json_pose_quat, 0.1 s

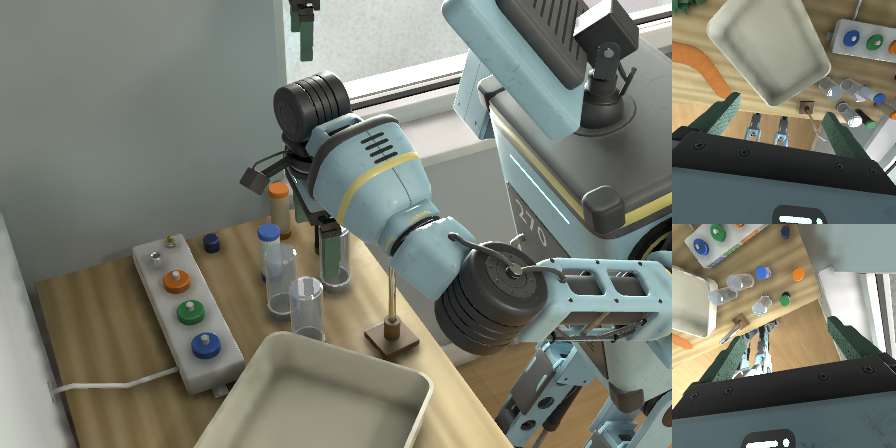R 339 -476 465, 5 5 -100, -16 -99 -6, 110. L 468 0 426, 0 0 -100, 0 -100 0, 110. Base. Camera 729 874 1201, -24 -73 -63, -95 32 -1
{"right": {"position": [0.339, -0.476, 0.465], "rotation": [0.026, -0.996, 0.079, -0.023], "gripper": 0.110}, "left": {"position": [0.468, 0.000, 0.426], "rotation": [0.001, 1.000, 0.001, 0.000], "gripper": 0.110}, "base": [0.000, 0.000, 0.000]}

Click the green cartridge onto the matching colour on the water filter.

{"right": {"position": [0.323, -0.495, 0.452], "rotation": [0.043, -0.994, 0.094, -0.024]}}
